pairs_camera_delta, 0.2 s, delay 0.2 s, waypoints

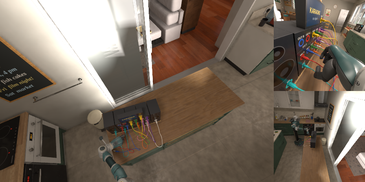R -153 427 1174, 18 -1 98, 88 -44 -17, 14, tips 17 26 106, 17 67 108, 6 43 74, -10 40 66, -21 39 59. Base. Camera 2213, -14 -52 -84

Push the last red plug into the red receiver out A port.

position x=-23 y=+43 z=-16 rotation rx=-4.5 ry=-13.3 rz=-11.9 grip=+1 index index_x=+0 index_y=+1 index_z=+0 middle middle_x=+0 middle_y=+1 middle_z=-1 ring ring_x=+0 ring_y=-1 ring_z=-1 little little_x=+0 little_y=+0 little_z=+0 | base forward=+0 left=+0 turn_left=+0.0
